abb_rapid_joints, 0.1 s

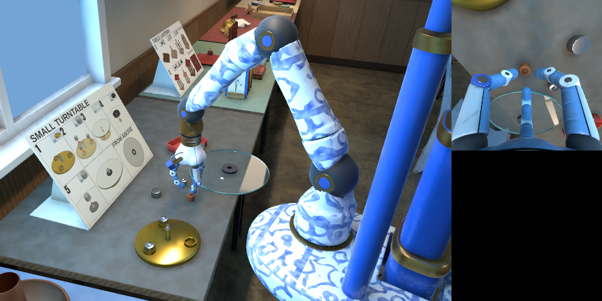R joints 8 29 5 115 -4 37 35, 473 -26 57, -1 0 -100, 82 -57 -1, 35, tips 0 -25 146, 21 13 147, -22 12 146. Torso joints 508. Base. Camera -69 815 770, 39 -77 -51, -87 -48 6
MoveAbsJ [7.6,28.9,4.9,114.5,-3.9,37.2,34.6], vmax, fine, tool0;
g_MoveTo 34.6;
Set_thumb [0.0,-25.4,146.4];
Set_index [21.4,12.7,146.5];
Set_middle [-22.3,12.5,146.3];
Set_torso [508.0];
Set_base [0.0,0.0,0.0];

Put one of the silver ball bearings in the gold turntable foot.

MoveAbsJ [9.6,29.9,4.1,107.3,-3.0,43.3,33.5], vmax, fine, tool0;
g_MoveTo 36.4;
Set_thumb [0.0,-26.1,146.4];
Set_index [22.9,12.9,146.5];
Set_middle [-23.0,13.0,146.3];
Set_base [0.0,0.1,0.0];
